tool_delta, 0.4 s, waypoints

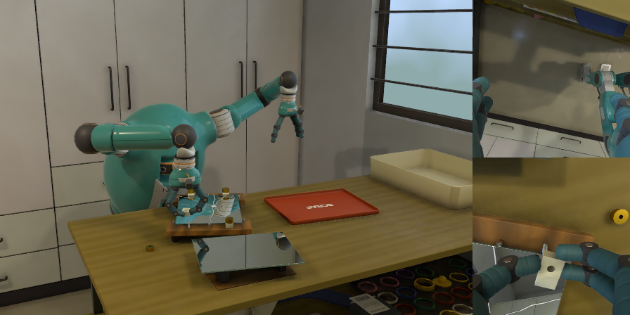R -147 554 1437, 0 100 -1, -96 0 -29, 15, tips 0 -18 129, 12 12 130, -12 16 131. L 210 469 2117, 0 100 1, -79 0 -61, 126, tips 0 75 145, 12 -74 147, -12 -74 147. Base. Camera 640, 0 26 97, 100 0 0

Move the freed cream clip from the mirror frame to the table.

R490569499500500557497t500502500i500500500m500496498 L500500500
